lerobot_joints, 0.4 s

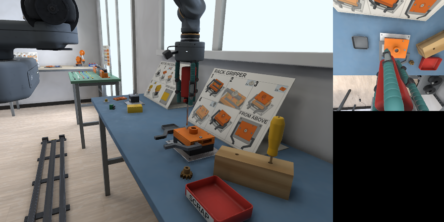R joints 9 -15 42 94 -13 50 -54, 622 23 1028, 1 1 -100, 73 -68 0, 48. Torso joints 898. Base. Camera 229 -595 1199, 43 86 -29, 90 -44 2
{"j1.pos": 8.7, "j2.pos": -15.0, "j3.pos": 41.6, "j4.pos": 94.3, "j5.pos": -12.6, "j6.pos": 50.4, "j7.pos": -54.2, "grip.pos": 38, "t1.pos": 897.7, "forward.pos": 0.0, "left.pos": 0.0, "turn_left.pos": 0.0}

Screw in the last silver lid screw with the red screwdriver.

{"j1.pos": 8.7, "j2.pos": -15.0, "j3.pos": 42.3, "j4.pos": 94.5, "j5.pos": -12.2, "j6.pos": 49.4, "j7.pos": -53.8, "grip.pos": 27, "t1.pos": 897.8, "forward.pos": 0.0, "left.pos": 0.2, "turn_left.pos": 0.0}
